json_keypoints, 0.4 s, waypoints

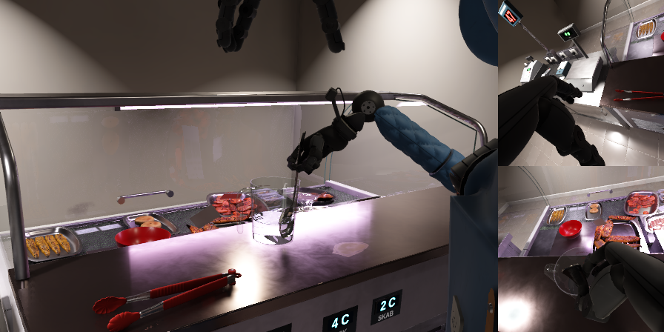R 388 -559 1121, 42 57 -70, 56 -77 -29, 0, tips 16 39 107, 24 49 108, 6 45 63, -14 43 56. L 362 -56 1389, 0 0 -100, -100 0 0, 96, tips 17 13 122, 29 -106 123, 6 -107 125, -18 -107 121. Camera 289 484 1360, 19 -96 -21, -98 -20 3
{"right": {"points": [337.2, -627.3, 1205.3, 382.2, -551.0, 1123.8, 393.5, -566.4, 1118.0], "thumb": [15.9, 38.7, 106.8], "index": [24.1, 49.0, 108.3], "middle": [5.6, 45.0, 63.3], "ring": [-13.6, 42.8, 56.2]}, "left": {"points": [362.4, -56.0, 1508.5, 304.0, -55.8, 1388.7, 420.0, -55.8, 1388.4], "thumb": [16.9, 12.7, 121.9], "index": [29.1, -106.0, 123.5], "middle": [5.6, -106.9, 124.6], "ring": [-18.0, -107.0, 121.0]}}

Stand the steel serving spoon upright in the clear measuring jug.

{"right": {"points": [336.5, -627.6, 1197.7, 381.2, -551.2, 1116.0, 392.5, -566.7, 1110.2], "thumb": [20.5, 47.8, 102.7], "index": [23.1, 40.2, 102.2], "middle": [5.6, 45.0, 63.2], "ring": [-13.4, 42.2, 56.8]}, "left": {"points": [362.2, -55.8, 1508.4, 303.9, -55.8, 1388.6, 419.9, -55.7, 1388.3]}}
